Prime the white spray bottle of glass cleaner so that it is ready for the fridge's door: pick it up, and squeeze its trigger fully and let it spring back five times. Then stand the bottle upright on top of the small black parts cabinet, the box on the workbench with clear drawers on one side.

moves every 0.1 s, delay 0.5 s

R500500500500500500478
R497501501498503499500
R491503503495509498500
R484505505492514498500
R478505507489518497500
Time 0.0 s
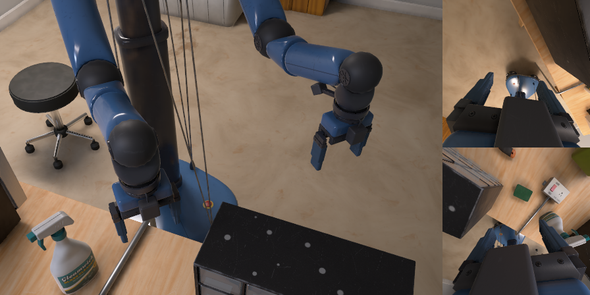C546 R461679369500600500408500460094e430644439 L560677412500600500408500460094e529643482

R474504510487521497500
R471503513487523499500
R469502515486523500500 L500499501
R467500517486522501500
R466499520486521503500
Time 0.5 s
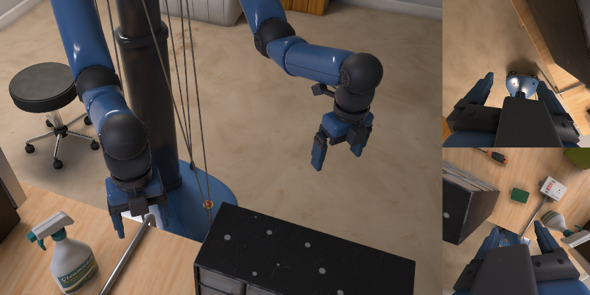C546 R456681370502600490403500475072e427650443 L560677412500600500408500460094e529643482

R465499521485521504500
R464502521485522505500
R463504519486521506500
R464506517486519508500
R466509515487518508500
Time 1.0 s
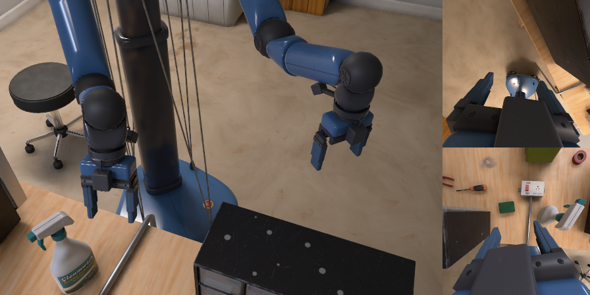C546 R439682378494593465402500518072e419667460 L560677412500600500408500460094e529643482

R472510512489515508500
R479509509492511507500
R487506505495507504500
hold
R499500500
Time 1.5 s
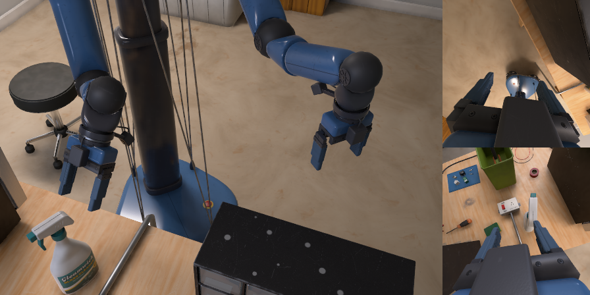C546 R419684389466578448416500554072e412678481 L560677412500600500408500460094e529643482

hold
hold
R497503497
R492509492500500501500
R487516487
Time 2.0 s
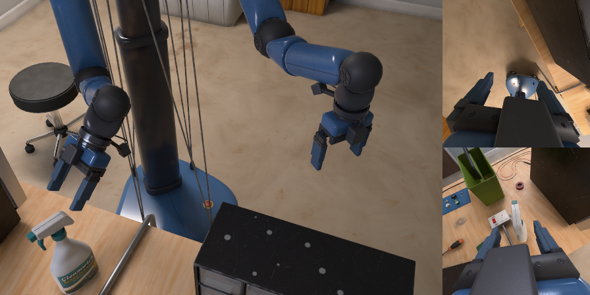C546 R411687392453569446425500566072e408680490 L560677412500600500408500460094e529643482

R484522482
R483523481
R485520484500500500476
R489516488
R493511492500500500500
R496505496
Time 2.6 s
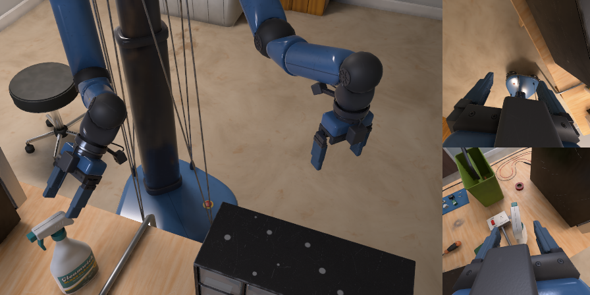C546 R408691389452569446425500566072e408680489 L560677412500600500408500460094e529643482

hold
R500500500
R500500500500500500460
R500500500500500500460
R500499500500500500466
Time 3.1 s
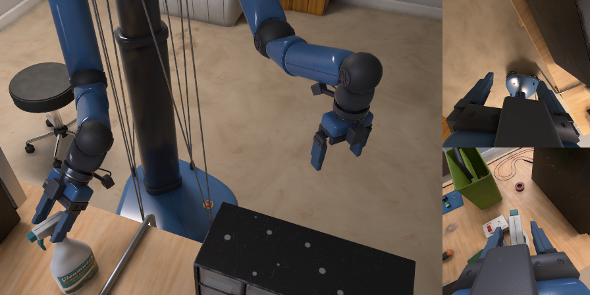C546 R400701380452569446425499566052e407680486 L560677412500600500408500460094e529643482

hold
hold
hold
hold
hold
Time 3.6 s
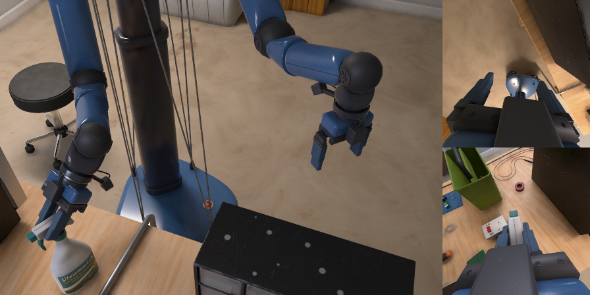C546 R400702380452569446425499566028e406680486 L560677412500600500408500460094e529643482

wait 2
R501488500 L497496496497503499490
R503476500500499500500 L494493491494506498500
R507462497499497499500 L491489486491510497500
R513452496499494500500 L489485483487513496500
R522446494499491500500 L486482480484514496500
R530446491499487500500 L483480479483515496500
R537449487498483500500 L482479478482516497500
R542452485498481500500 L481479478482516499500
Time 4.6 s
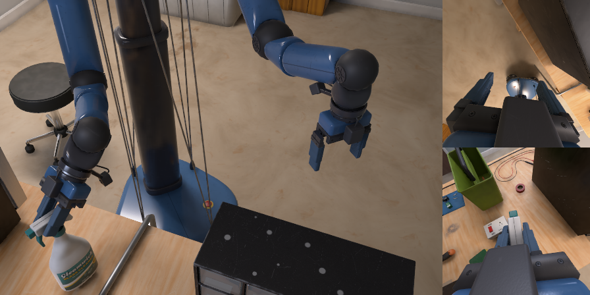C546 R401696380453570446424499565028e407679485 L558675409502600494406500466094e528644482

R545456484499480500500 L479479479482516500500
R546458485499479500500 L478478480481516501500
R546458486499479500500 L478477481481515502500
R546456488499479499500 L477476483481515503500
R546455489499479499500 L476475484481515504500
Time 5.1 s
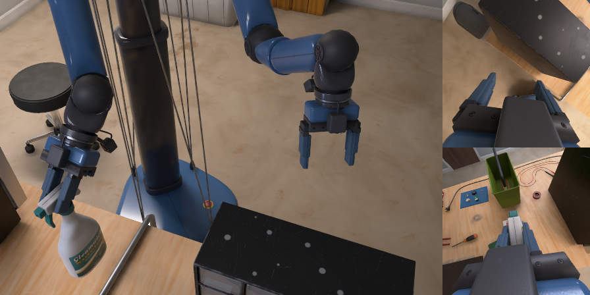C546 R416669374467570437411499545028e412675474 L549665397502593463400500494084e524649484

R546455490499479500500 L475475485481515505500
R545455491499479500500 L474474486481515507500
R544454493499479500500 L473474487481514508500
R546456495499479500500 L472473488481513509500
R548458496499478499500 L471473490482513510500
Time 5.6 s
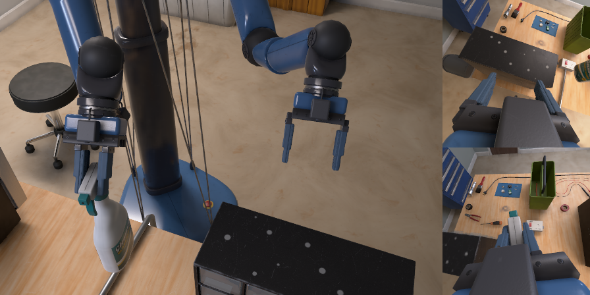C546 R442646366495570429400500507028e422665458 L537652386484574435403500524084e523652487

R552465498499476499500 L471472491482513511500
R553472500499475500500 L471471492483512512500
R550481503500477500500 L473473493485510512500
R543488504500480500500 L476477495486509510500
R532495504500485500500 L482482498489507508500
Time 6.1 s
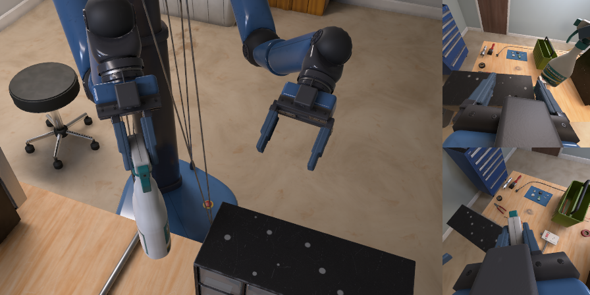C546 R468623361523570433406500467028e432649443 L522638377456543421413500549084e523654488

R522497504500489500500 L487487499493504506500
R510498504 L493493501497502503500
R501498503 L497496502
hold
hold
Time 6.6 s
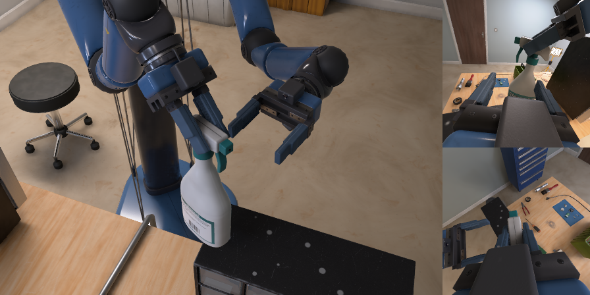C546 R495613360550569448428500431028e439634436 L508625373435510425424500565084e522652486

hold
hold
L500499502
R499497503 L499498503
L499498503
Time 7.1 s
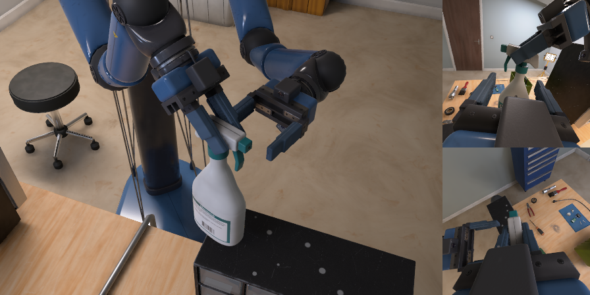C546 R499613361553570452432500426028e441631436 L505622372433504426426500567084e521652486

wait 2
L494499495
L488500488500501500500
L483500483500502500500
L480500479
L479499480
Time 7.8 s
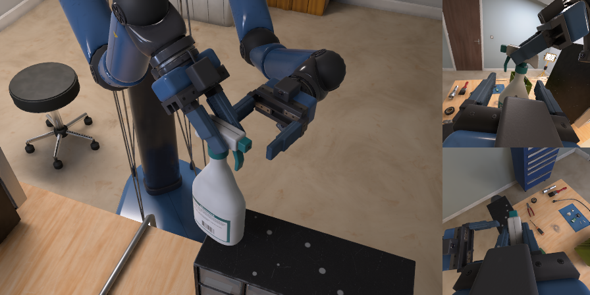C546 R499613361553570452432500426028e441632436 L505622373433504426426500567084e521652486

L482500484499500500500
L487500489
L492499493
hold
L499498501
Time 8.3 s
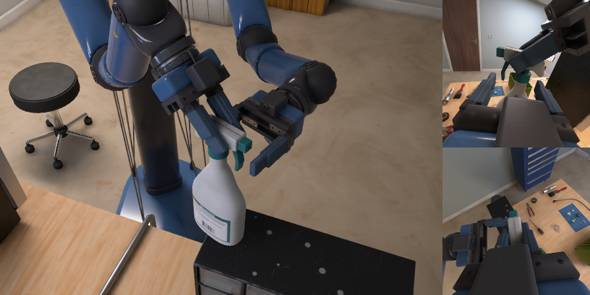C546 R499613361553570452432501426028e441632436 L497623364431504427427500569084e518647481

L500498502500500500460
L500499502500500500460
L500499502500500500460
hold
L499498502500500500460
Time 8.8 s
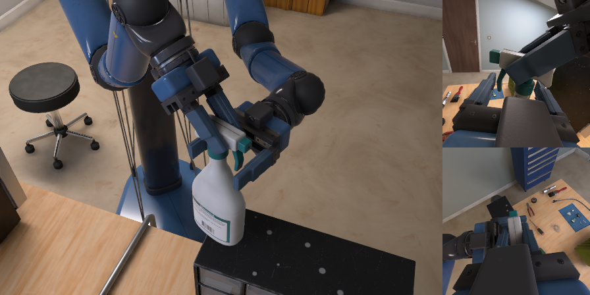C546 R499613361553570452432501426028e441632436 L492623358431503427427500569084e515642476

L499498502500500500490
L501498501500500500490
L501498501499500500490
L501498501499499500490
R498498503500499501500 L500498501500499499490
L500498501500500499490
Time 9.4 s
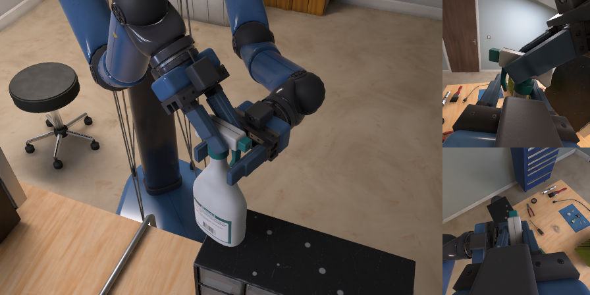C546 R499613361554569451432500426028e441632436 L492623359431503428428500569055e515642477

L500497501499500500490
L501498501499500500490
hold
hold
hold
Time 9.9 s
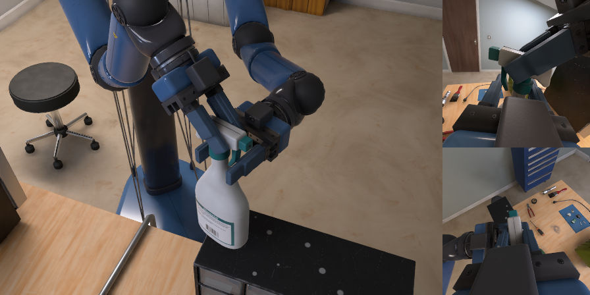C546 R499613361554569451433500426028e441632436 L492623358431503427427499569054e515643477

L499499502
hold
hold
L500498501
L500499502500500500500
hold
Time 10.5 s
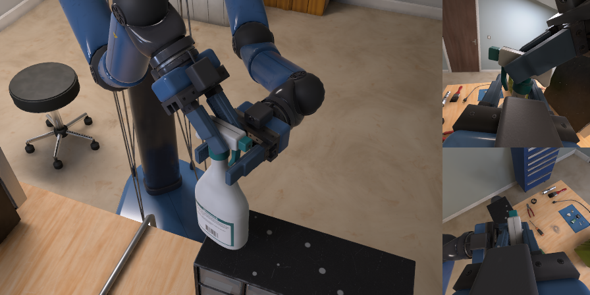C546 R499613361553569451433500426028e441632436 L492623358431503428428500569054e515642477

hold
R499496502
hold
L499498502499500500526
hold
L499499502
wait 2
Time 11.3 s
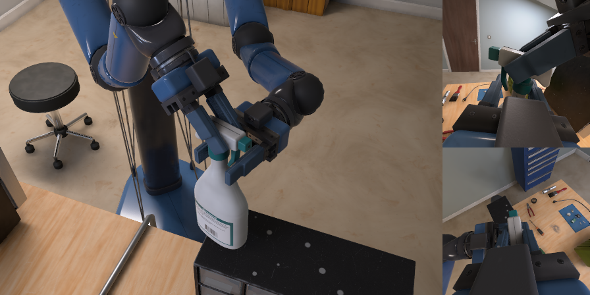C546 R499613361553570452433500426028e441632436 L492624359431503427427499569054e515643477

hold
hold
L500498501500500500460
L500498501500500500460
L499499502500500500460
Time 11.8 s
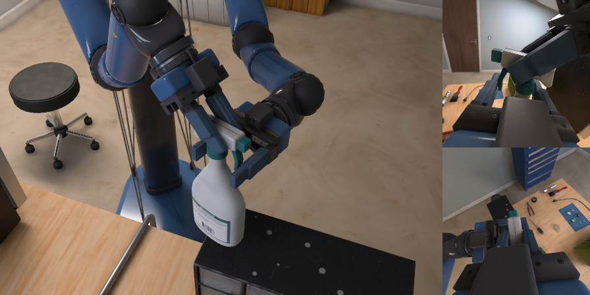C546 R498613361553570452433500426028e441631436 L492623358431503427427499569077e515643477

L499499502500500499460
L498498503500500499460
L500498502500500500490
L500498501499500500526
hold
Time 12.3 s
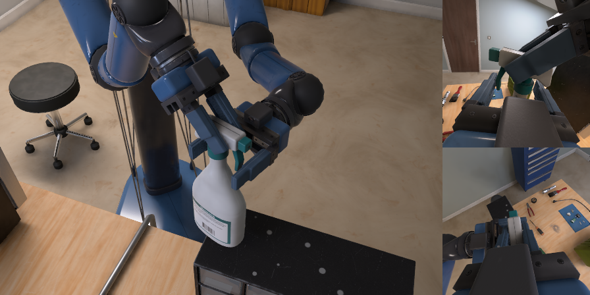C546 R499613361553570452433500426028e441632436 L492623358431503427427499569074e515643477

hold
hold
hold
hold
L499499502500500500460
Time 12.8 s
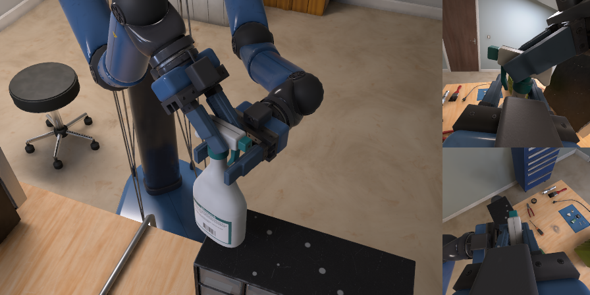C546 R499613361553569451433500426028e441632436 L491624359431503428428499569053e515643477

L500499502500500500460
L500499502500500500460
hold
hold
L498497502500500500460
L500498501499500499490
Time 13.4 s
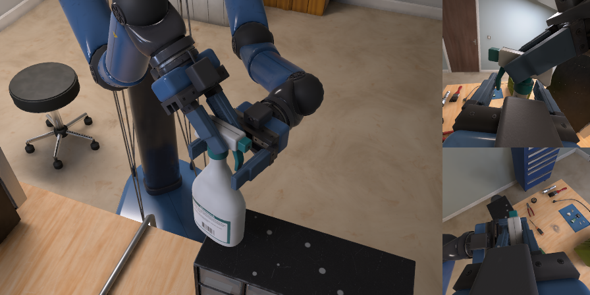C546 R499613361553570452433500426028e441632436 L492624359431503428428499569079e515643477

L500498501499500499490
L500498501500499500527
hold
hold
hold
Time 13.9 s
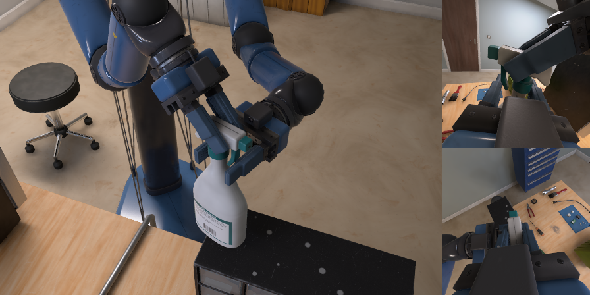C546 R499613361554569451433500426028e441632436 L492624359431503428428499569053e515643477

hold
hold
L500499502499500500460
L500499502499500500460
L500499502500500500460
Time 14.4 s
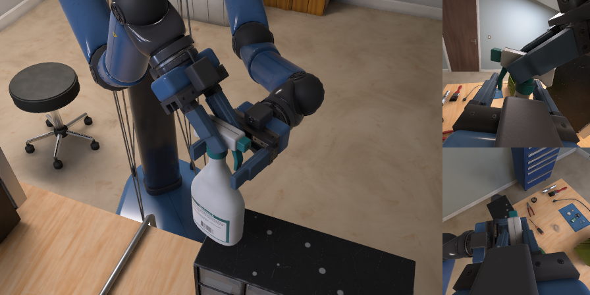C546 R498613361553570452433500426028e441631436 L492624358431503427427499569074e515643477

L499498502500500500460
L498497503500501499460
L500499501500500499490
L500498501499500500527
hold
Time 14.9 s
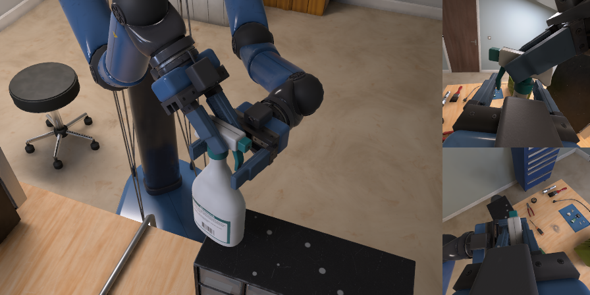C546 R499613361553570452433500426028e441632436 L492624359431502427427499569077e515643477

hold
hold
hold
hold
hold
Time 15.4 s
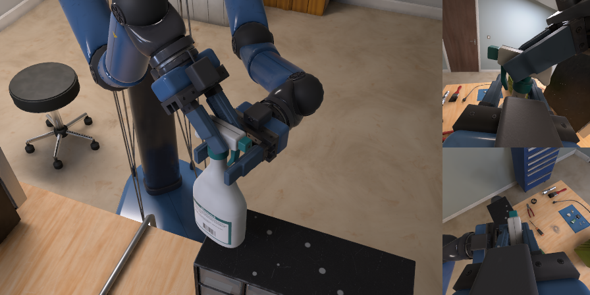C546 R499613361553569451433500426028e441632436 L491624359431503428428499569053e515643477

L499499502500500500460
L500499502500500500460
L500498501500500500460
hold
L499499502500500500460
L498498503500500499490
